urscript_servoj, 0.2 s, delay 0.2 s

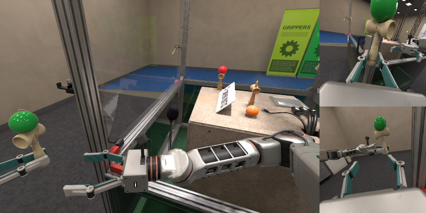R joints 79 47 -87 125 -29 -11 -72, 539 29 983, 37 93 -1, 93 -37 -6, 100. L joints 65 54 -61 95 -32 43 -100, 658 145 975, 30 -95 0, -95 -30 0, 30. Torso joints 198. Camera 186 -39 1313, 82 -38 -43, -42 -91 0
servoj([1.3761, 0.8257, -1.5195, 2.1768, -0.5093, -0.1903, -1.2501]) # right
rq_move(77) # right
servoj([1.1287, 0.9410, -1.0594, 1.6603, -0.5636, 0.7448, -1.7472]) # left
rq_move(201) # left
set_torso([0.198])

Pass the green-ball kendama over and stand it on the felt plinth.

servoj([1.4111, 0.7279, -1.5687, 2.1566, -0.4888, -0.2483, -1.2919]) # right
servoj([0.7821, 1.0764, -0.9351, 1.9618, -0.4369, 0.5150, -1.8979]) # left
rq_move(220) # left
